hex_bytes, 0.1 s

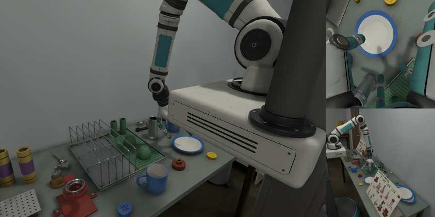R 84 431 841, 39 91 14, -85 42 -31, 99, tips 0 -63 147, 113 -37 129, 32 44 147, -32 44 147, -113 -37 129. Base. Camera 552, 2 37 93, 100 -6 0

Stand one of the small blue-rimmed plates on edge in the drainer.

8008008008008008007DB8008217F38008008007E67DF7E781A7DE7E7800800800800800800
